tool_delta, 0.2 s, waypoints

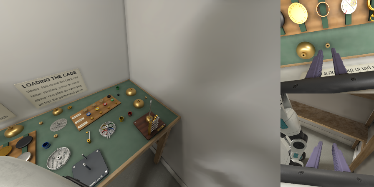R 213 661 19, -78 46 44, 49 0 87, 30. L -737 437 225, -10 99 12, -78 0 -62, 26. Base. Camera 1363, 0 64 77, 100 0 0

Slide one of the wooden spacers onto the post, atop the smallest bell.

R500500500 L501502518 B500500500
